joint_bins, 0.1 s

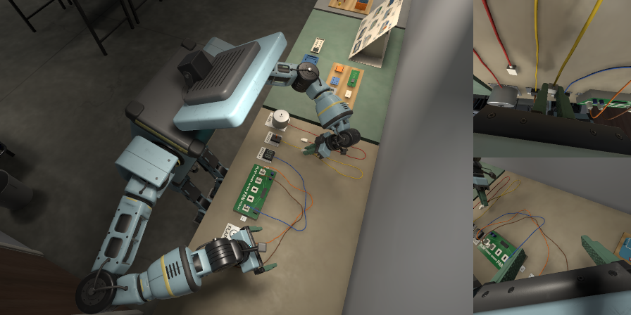R joints 94 83 -70 130 -93 49 3, 453 -277 209, 48 47 -74, 70 -71 0, 110. L joints 101 33 -96 69 -67 103 36, 466 230 58, -63 -9 -77, 2 -99 10, 17. Torso joints 434. Base. Camera 456 -445 1081, -23 43 -87, 90 43 -3

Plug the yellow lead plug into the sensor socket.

128 128 128 128 128 128 128 255 129 134 131 137 129 125 126 0 128 128 128 128
